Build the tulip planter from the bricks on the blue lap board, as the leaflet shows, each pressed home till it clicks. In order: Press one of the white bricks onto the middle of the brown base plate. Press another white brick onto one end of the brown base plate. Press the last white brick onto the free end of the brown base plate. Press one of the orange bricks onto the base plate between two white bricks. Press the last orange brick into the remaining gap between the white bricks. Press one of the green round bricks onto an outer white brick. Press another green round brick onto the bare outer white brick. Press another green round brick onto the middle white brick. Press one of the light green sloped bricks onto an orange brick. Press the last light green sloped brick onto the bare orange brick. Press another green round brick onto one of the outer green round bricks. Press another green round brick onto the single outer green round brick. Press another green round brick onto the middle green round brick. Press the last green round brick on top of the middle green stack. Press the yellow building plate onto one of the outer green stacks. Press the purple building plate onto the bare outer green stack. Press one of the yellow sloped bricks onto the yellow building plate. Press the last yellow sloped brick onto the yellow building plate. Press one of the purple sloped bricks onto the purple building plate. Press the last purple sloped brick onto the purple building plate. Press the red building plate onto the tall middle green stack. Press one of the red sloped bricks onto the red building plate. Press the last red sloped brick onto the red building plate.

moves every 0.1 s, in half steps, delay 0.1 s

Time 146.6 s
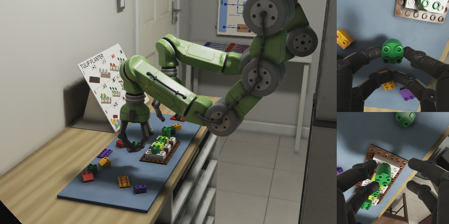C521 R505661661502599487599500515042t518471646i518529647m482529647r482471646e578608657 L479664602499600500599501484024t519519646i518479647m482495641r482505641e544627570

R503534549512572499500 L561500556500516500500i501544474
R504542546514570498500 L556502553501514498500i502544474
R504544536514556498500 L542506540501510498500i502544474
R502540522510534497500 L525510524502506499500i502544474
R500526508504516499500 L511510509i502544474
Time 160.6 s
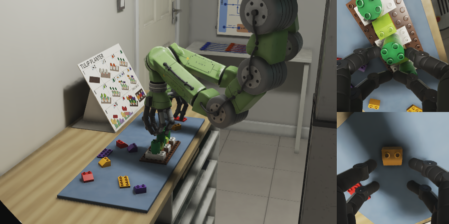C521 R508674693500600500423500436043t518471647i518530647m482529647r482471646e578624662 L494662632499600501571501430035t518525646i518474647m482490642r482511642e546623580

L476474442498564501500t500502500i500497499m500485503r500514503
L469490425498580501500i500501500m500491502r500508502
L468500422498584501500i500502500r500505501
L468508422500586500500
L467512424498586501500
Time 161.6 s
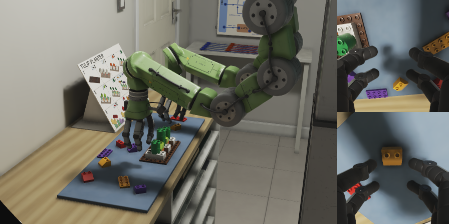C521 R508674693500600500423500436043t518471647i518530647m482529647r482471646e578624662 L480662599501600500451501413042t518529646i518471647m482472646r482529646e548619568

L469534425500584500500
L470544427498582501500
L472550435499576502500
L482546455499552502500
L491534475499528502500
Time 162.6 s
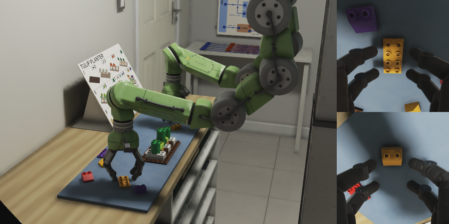C521 R508674693500600500423500436043t518471647i518530647m482529647r482471646e578624662 L470677577500600500402500480042t518529646i518471647m482472646r482529646e546620564

Lt500506502i500494502m500493502r500507502
Lt500517504i500479504m500478504r500521504
Lt500532503i500465502m500466503r500535502
Lt500535499i500463498m500464499r500538498
Li500473496m500473496r500527496
Lt500516496
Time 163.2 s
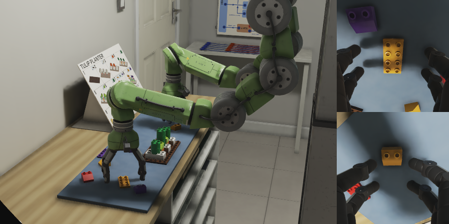C521 R508674693500600500423500436043t518471647i518530647m482529647r482471646e578624662 L470677577500600500402500480112t518564649i518435649m482436649r482565649e546620564

Lt500508498
hold
Lm500499500
Lt501493500i500502500m500503500r500497500
Lt501487500i500508500m500509500r500492500
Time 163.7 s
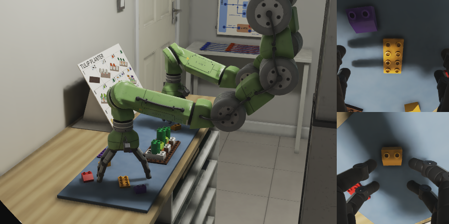C521 R508674693500600500423500436043t518471647i518530647m482529647r482471646e578624662 L470677577500600500402500480126t518574647i518427647m482427647r482573647e546620564

Lt500488500i500511500m500512500r500488500
L502500499t500490500i500511500m500511500r500489500
Lt500494500i500510500m500511500r500489500
L500502500t500495500i500510500m500511500r500489500
L500502500t500496500i500510500m500511500r500489500
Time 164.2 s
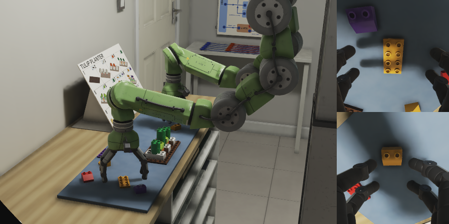C521 R508674693500600500423500436043t518471647i518530647m482529647r482471646e578624662 L470678577500600500402500480101t519558647i518441647m482442647r482558647e546620564

L502502499t500495500i500510500m500511500r500489500
L502502499t500493500i500510499m500512496r500489496
L502504499t500492500i500510496m500512492r500489492
L502506499t500492499i500511490m500512486r500488486
L502506499t500492497i500513485m500511487r500488487
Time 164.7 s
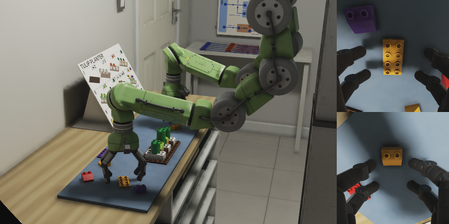C521 R508674693500600500423500436043t518471647i518530647m482529647r482471646e578624662 L470679577500600500402500480076t519549647i518457645m482461642r482540642e546620564

L502506499t500491493i500511487m500503493r500496493
Lt500491490i500504493m500503496r500496496
Lt500489487i500503497m500502498
Lt500490494
Lt500494501i500510496m500510496r500491496
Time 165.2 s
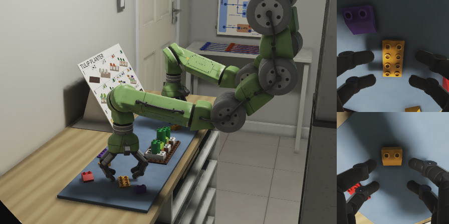C521 R508674693500600500423500436043t518471647i518530647m482529647r482471646e578624662 L470680577500600500402500480046t519532633i518470631m482470630r482530631e546621564

Lt500503502i500501500m500501501r500499500
Lt500501496m500499501
Lt500499494m500496502
Lt500499498i500501500m500501500r500499500
L500502500502502499500t500495500i500509497m500509497r500491497
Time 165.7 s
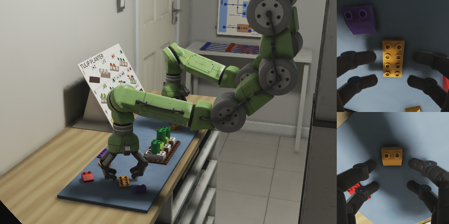C521 R508674693500600500423500436043t518471647i518530647m482529647r482471646e578624662 L470680577500600500402500480043t519531631i518471630m482471630r482528630e546621564

L500510500t500499499i500499500m500499500r500501500
L502518499500500500500t500499498i500501500m500501500r500499500
L502522499t500501499i500495502m500495502r500505502
L502522499t500499500i500499501m500499501r500501501
L502516499t500498501
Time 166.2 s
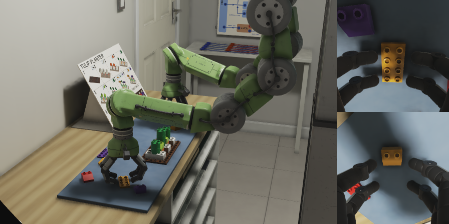C521 R508674693500600500423500436043t518471647i518530647m482529647r482471646e578624662 L470685577500600500402500481040t519529631i518473630m482473631r482527630e546622564

L502510499t500497500
L502506499t500494500i500506500m500506500r500494500
L502504499t500494500i500510500m500510500r500490500
Lt500491500i500505500m500505500r500495500
L501502498t500498500i500505500m500505500r500495500
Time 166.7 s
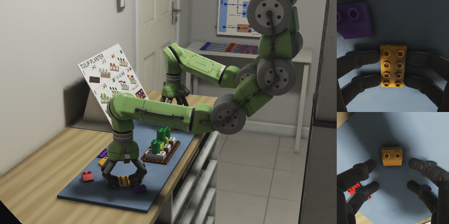C521 R508674693500600500423500436043t518471647i518530647m482529647r482471646e578624662 L470686577500600500402500481029t519523631i518478631m482478631r482522631e546622564

Lt500501499i500504498m500505498r500495498
L502504499t500497496i500513494m500513494r500488494
Lt500491494i500519490m500519490r500482490
L502500499t500490495m500519490r500481490
L501494498t500492496i500515493m500516492r500484492
L502488499i500514493
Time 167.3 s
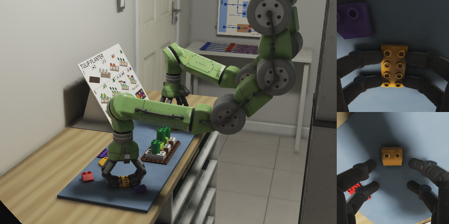C521 R508674693500600500423500436043t518471647i518530647m482529647r482471646e578624662 L470686577500600500402500481026t519522629i518480630m482479630r482521630e546622564

L502472499t500493496m500514493r500484492
L502456499t500494497i500513494m500513494r500485493
L502458499i500512494m500512494r500486493
Lt500495497i500511495
L502494499t500495498m500511495r500487494
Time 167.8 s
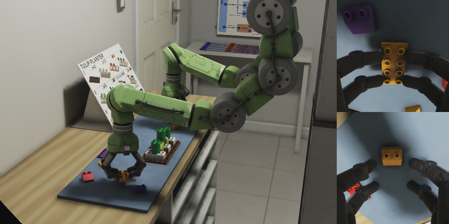C521 R508674693500600500423500436043t518471647i518530647m482529647r482471646e578624662 L470679577500600500402500481026t519522630i518480630m482480630r482521630e546621564

Lt500496498i500510496m500510495r500488494
hold
L504490507500502500500i500509496m500510496
L509474516500504500500m500509496
L519458540500508500500
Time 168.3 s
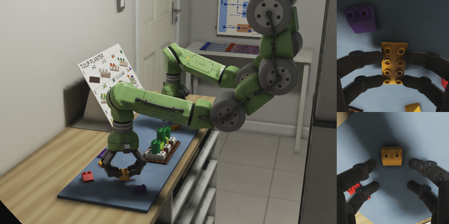C521 R508674693500600500423500436043t518471647i518530647m482529647r482471646e578624662 L470678577500600500402500481026t519522630i518480630m482480630r482521630e546620564

L533452568500512500500
L541454590500516500500
L545460598502516499500
L543464598502516499500t500497499r500489495
L543470598502518499500
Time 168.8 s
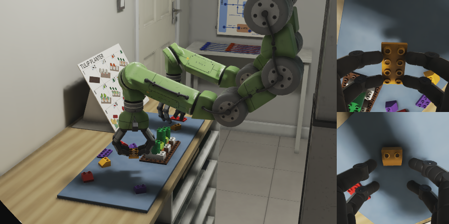C521 R508674693500600500423500436043t518471647i518530647m482529647r482471646e578624662 L479666598499600500400499493026t519522630i518480630m482480630r482521630e549617568

L544474600502518499500i500508497
L546476601502518499500t500497498r500489494
L546480601502518499500
L546482601502518499500
L546488601502518499500
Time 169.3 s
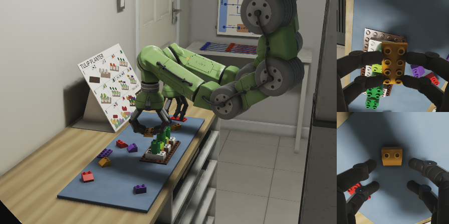C521 R508674693500600500423500436043t518471647i518530647m482529647r482471646e578624662 L490660624499600500400499510026t519522630i518480630m482480630r482521630e548615577

L546494601504518499500r500488494
L543508596504518499500
L541524588502516499500i500509496
L529534563502510499500
L514536529
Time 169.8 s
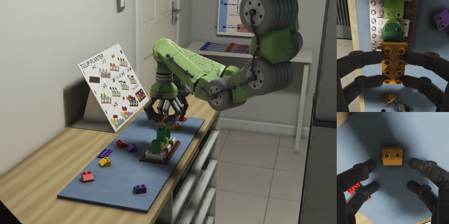C521 R508674693500600500423500436043t518471647i518530647m482529647r482471646e578624662 L501662649500600501403500525026t519522630i518480630m482480630r482521630e546614589

L503528505
hold
hold
hold
L499498498500502500500
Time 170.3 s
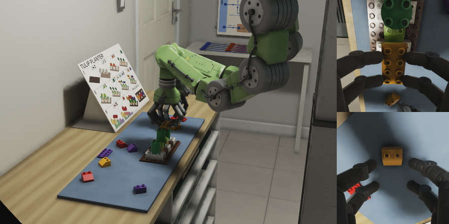C521 R508674693500600500423500436043t518471647i518530647m482529647r482471646e578624662 L502667652500600502403500525026t519522630i518480630m482480630r482521630e547616588

hold
Lt500497499
L501502498
L501506498
L501506498
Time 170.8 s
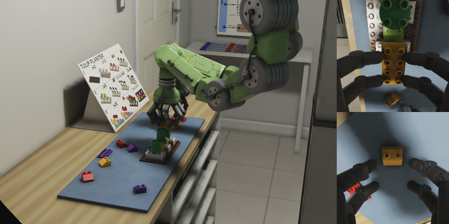C521 R508674693500600500423500436043t518471647i518530647m482529647r482471646e578624662 L502667652500600501403500526026t519522630i518480630m482480630r482521630e547616589

L501506498
L501510498
L503514495
L503518495
L503522495m500510495r500487493
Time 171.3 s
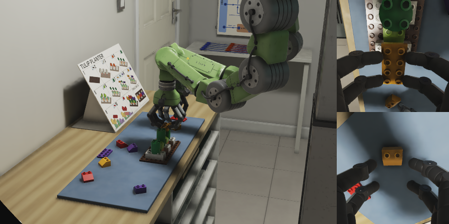C521 R508674693500600500423500436043t518471647i518530647m482529647r482471646e578624662 L502669651500600502403499526026t519522630i518480629m482480630r482521630e547617588

L503518495t500496498i500510496
Lt500495497i500512495m500512494r500487494
Lt500494497i500513495m500513494r500485494
Lt500493497i500514494m500514494r500484493
L503514495t500495498i500510496m500510496r500488495
L501508498t500499499i500503499m500503499r500496499
L501504498t500501500i500499500m500499500r500501500
L502502499t500502500
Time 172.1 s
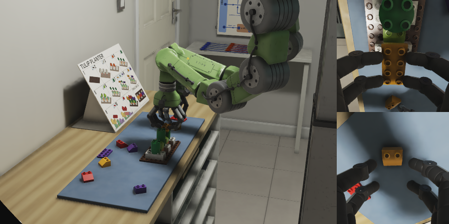C521 R508674693500600500423500436043t518471647i518530647m482529647r482471646e578624662 L502669651500600502403499526026t519522629i518480629m482480629r482522629e547617588

L502500499t500503500i500498500m500498500r500503500
Lt500503500i500497500m500497500r500503500
Lt500506501i500492501m500492501r500507501
Lm500492501
Li500494501r500505501
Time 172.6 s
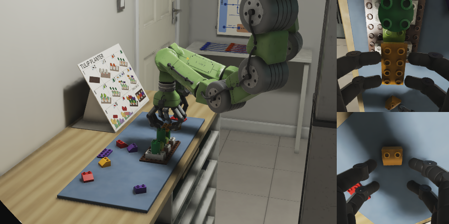C521 R508674693500600500423500436043t518471647i518530647m482529647r482471646e578624662 L502670652500600501403500526033t519526629i518477629m482476629r482525629e547617588

Li500497502m500497501
Lt500501501
L501498496t500500501i500499501
hold
hold
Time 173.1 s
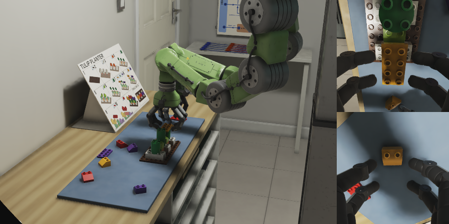C521 R508674693500600500423500436043t518471647i518530647m482529647r482471646e578624662 L502669651500600501403500526044t519530631i518470631m482470630r482530630e547617588

hold
R502514499 L501490498
R502530499 L499478498
R502530499 L497464497
R499520498t500504500i500497500m500497500r500502500 L488454493t500499500m500501500r500499500
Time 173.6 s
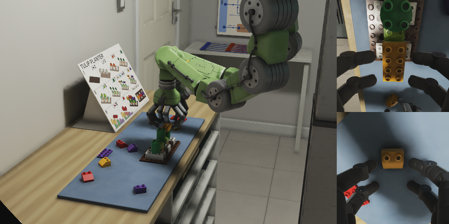C521 R508678693500600500423500436043t518471647i518530647m482529647r482471646e578625662 L502667651500600502404500526043t519530631i518470631m482470630r482530630e547616588

R499512498t500509500i500491500m500492500r500508500 L455458479
R501506498t500513500i500488500m500488500r500511500 L420472464498502501500
Rt500513500i500488500m500488500r500511500 L400492452
R501502498t500504500i500498500m500488500r500512500 L396510452
R501500498t500506497i500491497m500496498r500504498 L396524452
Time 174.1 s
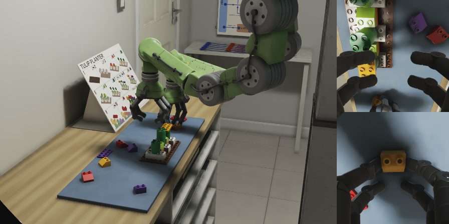C521 R508681693500600500423500436028t518480648i518523648m482516647r482483647e578625662 L482661642500600501404500527043t519529631i518470631m482471630r482529630e537611589

R501498498t500515493i500479491m500487493r500513493 L396530454
R501492498500502500500t500523490i500469486m500479488r500521488 L401538454501502502500
R500482500t500524489i500467484m500478488r500521489 L404544458
R502464499t500525489i500466484m500484492 L412552459499502502500
R501454498t500524489 L424554465
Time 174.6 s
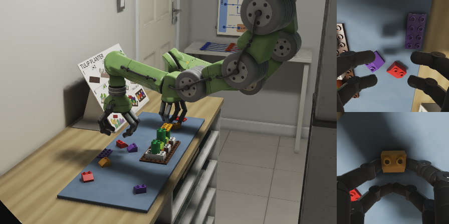C521 R508678693500600500423500437025t518481647i518522647m482505641r482494641e578625662 L458670632501600500404501528043t519529631i518470631m482471630r482529630e524608589

R501466498 L450550476
Rr500515493 L474538488
L493522496
R502498499
hold
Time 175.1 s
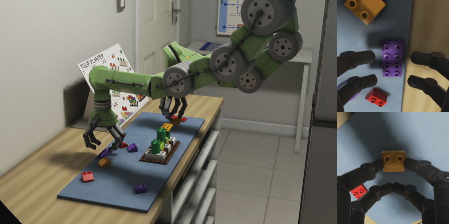C521 R508673693500600500423500437025t518481647i518522647m482505641r482494641e578624662 L448680628500600500404500528043t519529631i518470631m482471630r482529630e515605590

hold
hold
hold
R502490499t500530485i500458477m500477486r500523486
R502484499t500531484i500456475m500476484r500524485
R504500499497500497500t500532483i500455474r500525484
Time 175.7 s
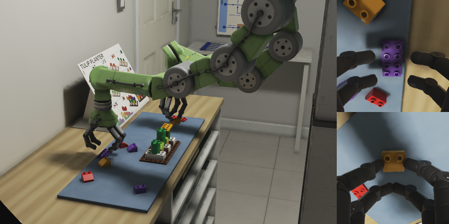C521 R508671693500600500423500437025t518481647i518522647m482505641r482495641e578623662 L449680628500600500404500528043t519529631i518470631m482471630r482529630e515605590

R504522501495498495500m500475483
R504528501495500497500
R502522499
R501518498
R502516499
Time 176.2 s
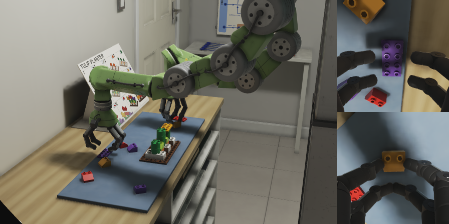C521 R508677694502600497423500437025t518482647i518522647m482505641r482495641e577624663 L448680628500600500404500528043t519529631i518470631m482471630r482529630e515605590

R502512499
R501508498
R501506498
Rt500524489i500465483m500481489r500519489
Rt500509497i500487496m500493497r500507497
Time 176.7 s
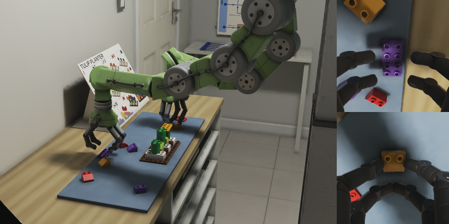C521 R508679694502600497423500436025t518481647i518522647m482505641r482495641e577625663 L449680628500600500404500528043t519529631i518470631m482471630r482529630e515605590

Rt500499500i500500501m500501500r500499500
Rt500499500i500501500
Rt500499500i500502500m500501500r500499500
Rt500498500i500502500m500502500r500498500
R502496499t500495499i500505499m500508501r500492501
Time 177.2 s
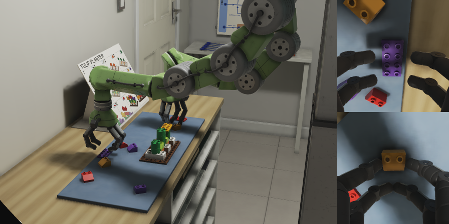C521 R508680694502600497423500437030t518479647i518525647m482507642r482493642e577625663 L449680628500600500404500528043t519529631i518470631m482471630r482529630e515605590

R502488499t500490499i500508499m500517503r500484503
R502478499t500493500i500506500m500518504r500483504
R501468498i500502500m500514503r500486503
R501464498i500498500m500508502r500491502
R501474498t500501500m500504501
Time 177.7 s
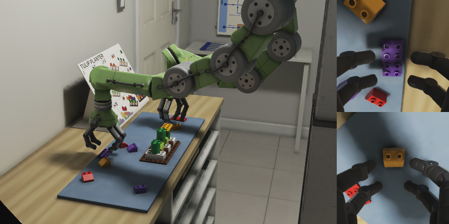C521 R508675694502600497423500437045t518470647i518531647m482526646r482475646e577624663 L449680628500600500404500528043t519529631i518470631m482471630r482529630e515605590

hold
hold
R500498500m500501500
R500502500 L501500498
R499520498502500501500 L501512498
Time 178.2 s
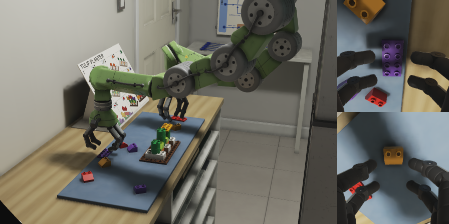C521 R508673694502600497423500437042t518471647i518529647m482528647r482472646e576623663 L449680628500600500404500528043t519529631i518470631m482471630r482529630e515605590

R501540496505500505500 L503524497
R501538496 L504526499
R501524498t500503500i500497500m500497500r500502500 L502520499t500498500i500503500m500502500r500498500
R502510499t500508500i500492500m500491500r500508500 L502514499t500497499i500504499m500504499r500496499
R502506499t500512500i500488500m500488500r500511500 L501508498t500498500i500502500m500502500r500498500
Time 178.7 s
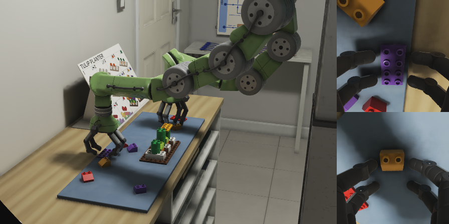C521 R508680693500600500423500436037t518474647i518527647m482526647r482473646e578626662 L449686628500600500404500528039t519528631i518472631m482473630r482527630e514605590

R502504499t500512500i500488500m500488500r500511500 L501504498t500494500i500506500m500506500r500494500
Rt500506500i500495500m500488500r500512500 Lt500492500i500508500m500504500r500493500
Rt500505498i500493497m500495498r500504498 Lt500497499i500507498m500507498r500494498
R501500498t500513494i500480492m500486493r500513494 Lt500494496i500514494m500514494r500487494
R501492498t500521490i500469485m500479487r500521488 Lt500491494i500519490m500519490r500483490
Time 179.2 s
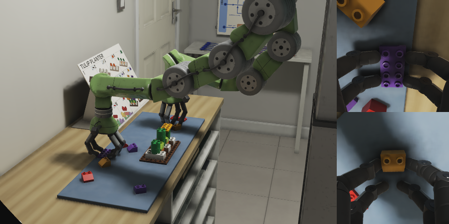C521 R508681693500600499423500437027t518480647i518522647m482511645r482488644e578626662 L449686628500600500404500528027t519522629i518478629m482478629r482521629e514605590

R501482498t500522490i500467485m500479488r500521489 Li500516492m500517492r500484492
R501464498t500523490i500466484m500484491r500517491 Lt500491496
R502454499r500516492 L501498498
R500464500 L501490498
L501480498i500515493r500484493
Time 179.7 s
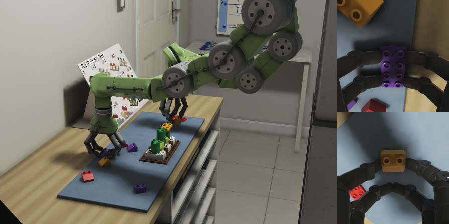C521 R508673693500600500423499437025t518481646i518522646m482505641r482494641e578624662 L449686628500600500404500528026t519521629i518479629m482479629r482521629e514605590

L502464499m500515493
L502454499t500492496i500514494r500485493
L504464499i500513495m500513494
Lt500493496i500512495m500512495r500486493
Li500511495r500487493
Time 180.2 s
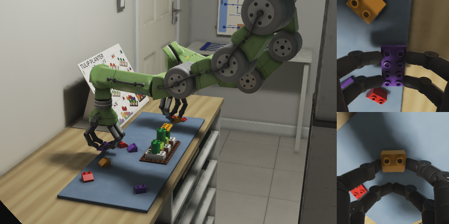C521 R508673693500600500423500437025t518481646i518522646m482505641r482494642e578624662 L449678628499600500404500528026t519521630i518479629m482479629r482521630e516605589

Lt499494496i500510495m500511495r500488494
L501496498t499494497i500510496m500510495
L510482497i500509496r500489494
L523468494t500495497
L553460490
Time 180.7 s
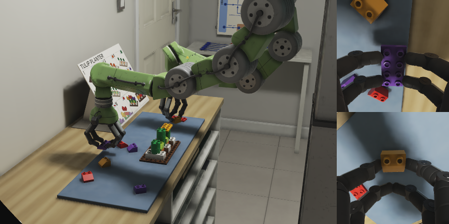C521 R508673693500600499423500437025t518481646i518522646m482505641r482494642e578624662 L450676628499600500404500528026t518521630i518479629m482479629r482521630e516606589

L578458483
L594462481
L599470482499498498500
Re498502501 L601480481e575516465
L600484479
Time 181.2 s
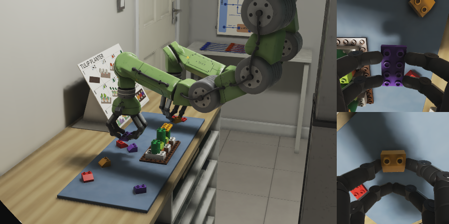C521 R508673693500600499423500437025t518481646i518522646m482505641r482494642e578624662 L471667624499600500404499528026t518521630i518479629m482479629r482521629e533613582

L598490480499500498500
L590496482
L567506488
L539512491499498498500
L515510496
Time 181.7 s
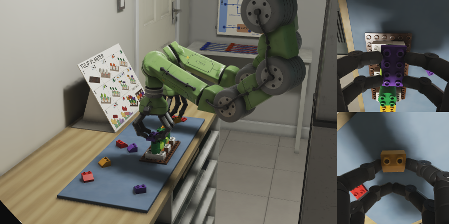C521 R508673693500600500423500437025t518481646i518522646m482505641r482494642e577624662 L492666620499600500404499527026t518521630i518479629m482479629r482521629e551617573

L504504499
L502502499
hold
hold
hold
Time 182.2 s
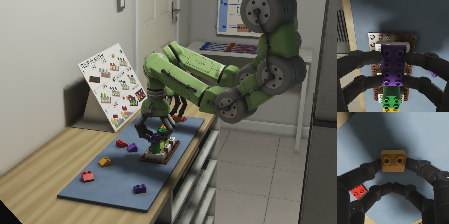C521 R508673693500600500423500437025t518481646i518522646m482505641r482494642e578624662 L493667620500600500404499527026t518521630i518479629m482479629r482521629e552618572

L502502499
L500504500
L500506500
L501506498
L503510497
